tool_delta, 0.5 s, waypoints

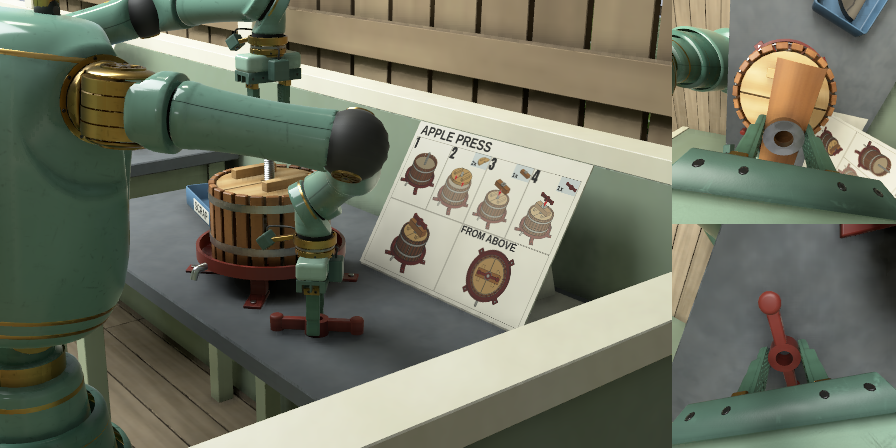R -34 644 1410, 0 100 -1, 11 1 99, 40. L -120 365 1666, -1 100 -1, 81 1 59, 48. Base. Camera 1404, 0 32 95, 100 0 0

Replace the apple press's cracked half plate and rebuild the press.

R500500500500500500490 L504501506500500500490
